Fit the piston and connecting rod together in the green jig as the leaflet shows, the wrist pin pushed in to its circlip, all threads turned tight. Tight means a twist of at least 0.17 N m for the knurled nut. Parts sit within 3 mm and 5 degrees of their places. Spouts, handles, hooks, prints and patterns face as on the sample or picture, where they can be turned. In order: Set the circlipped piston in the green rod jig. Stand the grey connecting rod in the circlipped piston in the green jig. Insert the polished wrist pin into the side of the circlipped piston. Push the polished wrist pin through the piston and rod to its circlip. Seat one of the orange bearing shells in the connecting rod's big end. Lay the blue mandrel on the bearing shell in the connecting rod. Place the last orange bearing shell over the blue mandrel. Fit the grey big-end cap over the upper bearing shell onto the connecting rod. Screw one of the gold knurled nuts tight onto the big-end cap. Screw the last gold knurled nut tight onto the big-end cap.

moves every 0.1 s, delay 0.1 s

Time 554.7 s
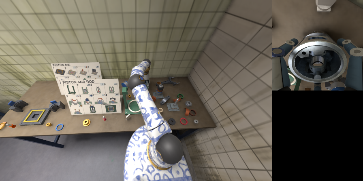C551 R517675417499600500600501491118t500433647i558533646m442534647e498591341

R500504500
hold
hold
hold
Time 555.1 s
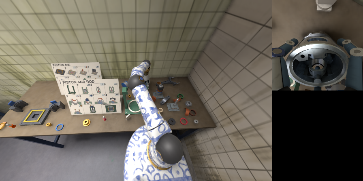C551 R517676417499600500600501491118t500433647i558533646m442534647e498592341

Rt500504500m504497500
hold
Rm504497500
Rt500502500m505498500
Rt500502500m505498500
Rt500502500m501500500
Rt500503500m499500500
Rt500505500i489494501m510494500
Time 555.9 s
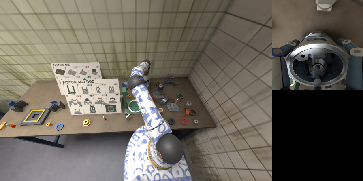C551 R517676417499600500600501491111t500438647i558533646m447531646e498592341

Rt500520500i470483499m530483497
Rt500534496i455474492m546474488
Rt500538494i455474490m549472485
Rm548473485
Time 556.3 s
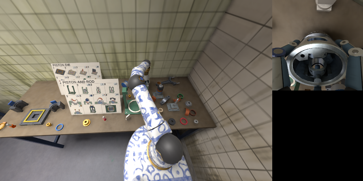C551 R517676417499600499600501490102t500440647i552530647m450528646e498592341

Rm547473485
Ri455475489
Ri454474488m542476486
R501497499
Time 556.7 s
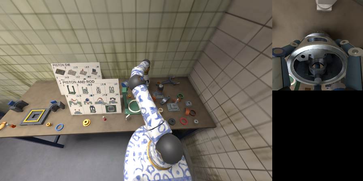C551 R517676417500600498600500490099t500440647i552530647m454526646e499593341

R500488499
R499473497502497501500
R498457493502490501500e499469488
R498444487501484501500e495466484
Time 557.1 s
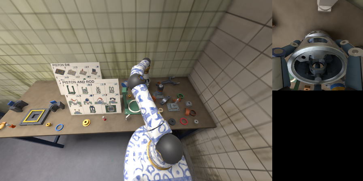C551 R517667415499600499600501497099t500441647i552530647m455526647e498586338

R496441482500479501500e491468480
R495443479500477500500e492467478
R495445478500477500500e496466477
R496444479500477500500e500466476
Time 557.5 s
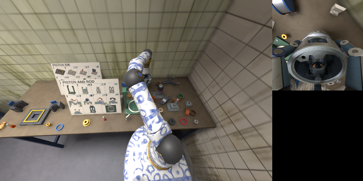C551 R515645407499600500596501528099t500441647i552530647m455526647e495572329

R495445478500477500500e503467476
R495445478500477500500e505469476
R495445478500476499500e506471476
R495446476500476499500e507472475
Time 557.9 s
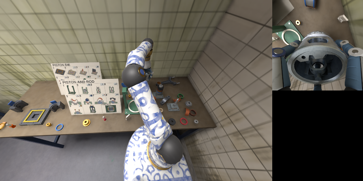C551 R513623398499600500581501559099t500441647i552530647m455526647e496559319

R494449473500476500500e508472472
R493455467500475500500e508472467
R491462461499474500500e509471461
R489471456499474500500e512470455
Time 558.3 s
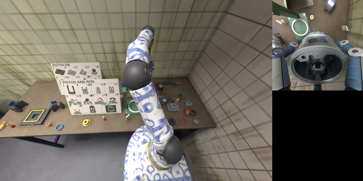C551 R510606385499600500554500584099t500441647i552530647m454526647e499547304

R488480451500475500500e517470450
R488488447500475500500e526472447
R487493445499476500500e540474449
R488495447499477500500e560477457
